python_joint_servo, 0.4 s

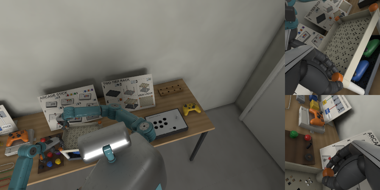R joints 84 8 -60 78 39 -84 41, 629 4 185, 3 -1 -100, 96 28 3, 17, tips 15 29 124, 21 62 125, 4 61 125. L joints 82 45 -61 103 94 -71 -20, 507 128 185, 0 -4 -100, -29 96 -3, 17, tips 15 -30 124, 21 -63 125, 3 -60 125. Torso joints 238. Base. Camera -215 117 1207, 44 -49 -75, -77 -64 -3
right.servo_j([1.466, 0.136, -1.049, 1.369, 0.688, -1.467, 0.721])
right.gripper.move(0.017)
right.move_thumb(0.015, 0.029, 0.124)
right.move_index(0.021, 0.062, 0.125)
right.move_middle(0.004, 0.061, 0.125)
left.servo_j([1.432, 0.783, -1.062, 1.801, 1.635, -1.245, -0.343])
left.gripper.move(0.017)
left.move_thumb(0.015, -0.030, 0.124)
left.move_index(0.021, -0.063, 0.125)
left.move_middle(0.003, -0.060, 0.125)
torso.move(0.238)
base.move(0.000, 0.000, 0.000)

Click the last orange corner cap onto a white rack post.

right.servo_j([1.471, 0.132, -1.048, 1.363, 0.693, -1.474, 0.716])
right.gripper.move(0.023)
right.move_thumb(0.015, 0.026, 0.124)
right.move_index(0.021, 0.066, 0.125)
right.move_middle(0.004, 0.064, 0.125)
left.servo_j([1.434, 0.783, -1.061, 1.801, 1.638, -1.251, -0.341])
left.gripper.move(0.023)
left.move_thumb(0.015, -0.027, 0.124)
left.move_index(0.022, -0.067, 0.125)
left.move_middle(0.003, -0.064, 0.125)
